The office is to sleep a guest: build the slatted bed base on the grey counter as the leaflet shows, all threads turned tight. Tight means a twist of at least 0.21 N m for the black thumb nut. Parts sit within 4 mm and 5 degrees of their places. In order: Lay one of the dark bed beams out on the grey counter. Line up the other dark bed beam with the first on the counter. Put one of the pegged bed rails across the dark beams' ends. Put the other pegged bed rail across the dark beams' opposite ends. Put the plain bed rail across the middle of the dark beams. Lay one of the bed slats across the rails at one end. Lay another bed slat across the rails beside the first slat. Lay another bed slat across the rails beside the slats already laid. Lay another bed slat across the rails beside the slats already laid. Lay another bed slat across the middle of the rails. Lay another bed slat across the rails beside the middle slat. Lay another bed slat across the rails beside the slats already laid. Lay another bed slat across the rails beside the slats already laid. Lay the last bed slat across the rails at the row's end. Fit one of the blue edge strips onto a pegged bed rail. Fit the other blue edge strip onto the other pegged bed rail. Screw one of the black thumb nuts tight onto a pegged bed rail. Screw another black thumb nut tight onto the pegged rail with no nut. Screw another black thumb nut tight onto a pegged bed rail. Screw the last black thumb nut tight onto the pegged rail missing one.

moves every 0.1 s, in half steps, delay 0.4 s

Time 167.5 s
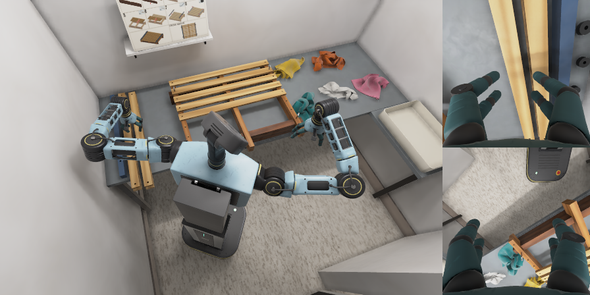C562 R607730392500600500405500530112t519434631i519566631m481566631r481434631e625704323 L379779434500600500401500486052t518534631i519466631m481466631r481534631e378703360

L500556502
L500538498502496500500
L502522498
L499514496
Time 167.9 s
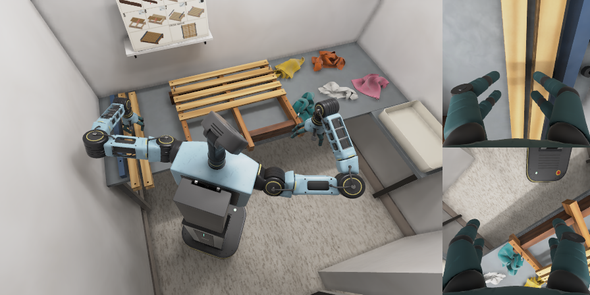C562 R607730392500600500405500530112t519434631i519566631m481566631r481434631e625704323 L379787437500600499404500471052t518534631i519466631m481466631r481534631e378705365

hold
L500502498
hold
hold
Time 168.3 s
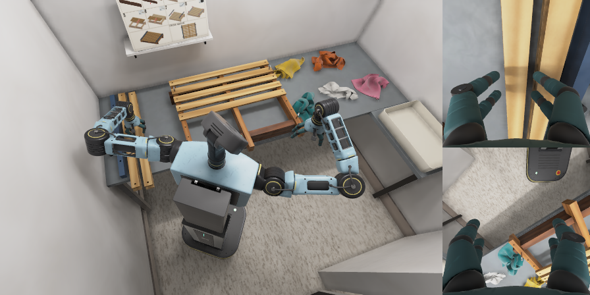C562 R607730392500600500405500530112t519434631i519566631m481566631r481434631e625704323 L379793438500600500405500469052t518534631i519466631m481466631r481534631e378706368

L502512498
L502528500
L502540500
L502542500
L500530498
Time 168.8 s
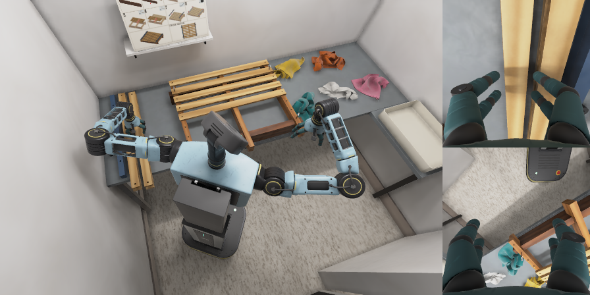C562 R607730392500600500405500530112t519434631i519566631m481566631r481434631e625704323 L379794438500600500405500469052t518534631i519466631m481466631r481534631e378706368

hold
hold
Lt500495500i500505500m500505500r500495500
hold
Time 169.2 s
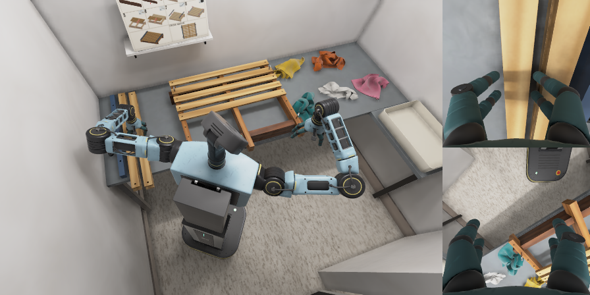C562 R607730392500600500405500530112t519434631i519566631m481566631r481434631e625704323 L380800438500600500405500469052t518534631i519466631m481466631r481534631e378707371

Lt500495500i500505500m500505500
Lt500498500i500505500m500505500r500495500
Lt500501500i500505500m500505500
Lt500494499i500508499m500508499r500493499
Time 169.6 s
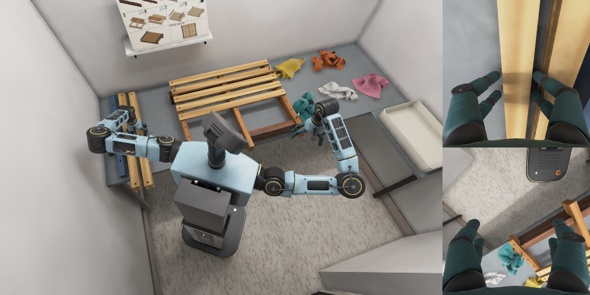C562 R607730392500600500405500530112t519434631i519566631m481566631r481434631e625704323 L380802438500600500405500469048t518532631i519468631m481468631r481532631e378708372

Lt500482494i500524492m500525492r500475492
Lt500471489i500538482m500538482r500460482
Lt500472489i500540481m500540481r500460481
Lt500475490i500538482m500538482r500463483
Lt500477492i500536484m500536484r500465485
Li500534485m500534485r500467486
Lt500478493i500533486m500533486r500468487
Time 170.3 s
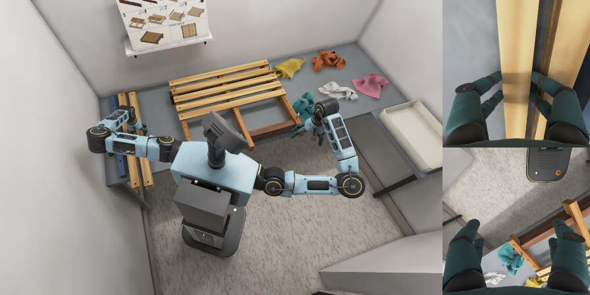C562 R607730392500600500405500530112t519434631i519566631m481566631r481434631e625704323 L379802438500600500405500469038t518527630i519473631m481473631r481527631e378708372

Lt500479493
Li500532487m500532487r500469488
hold
L502494498
L506472499500502500500
L512446502500506500500
L531416508500512500500t500480494i500531487
L552396511500518500500e501492478
L571386516500524500500e500498486
L583384518500528500500
L594390521500532500500m500531487r500470488
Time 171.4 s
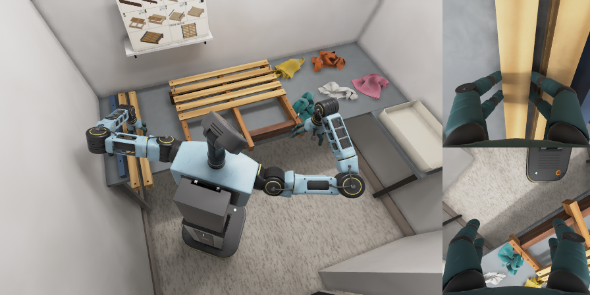C562 R607730392500600500405500530112t519434631i519566631m481566631r481434631e625704323 L380799438500600500405500470039t518527630i519472631m481472631r481527631e378707370

L602396522498534500500
L610406522498536500500
L616416522500538500500
L624430522500540500500
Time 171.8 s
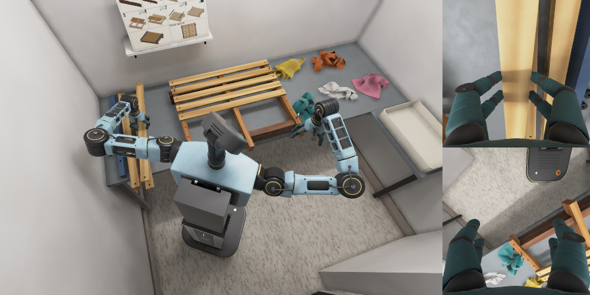C562 R607730392500600500405500530112t519434631i519566631m481566631r481434631e625704323 L388784440500600500402500479039t518527630i519473631m481472631r481527631e378706368

L632444521500540498500
L638464520500540498500
L642478520500540498500
L644492520500540500500
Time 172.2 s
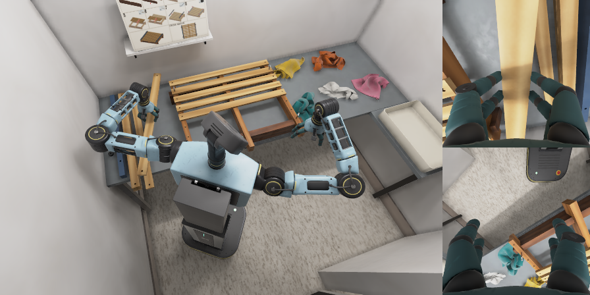C562 R607730392500600500405500530112t519434631i519566631m481566631r481434631e625704323 L407766444499600500400499500039t518527630i519472631m481472631r481527631e378708374

L646498517500540500500
L646502517500540500500e571544615
L646502515500540498500e582534609
L646500515500540498500
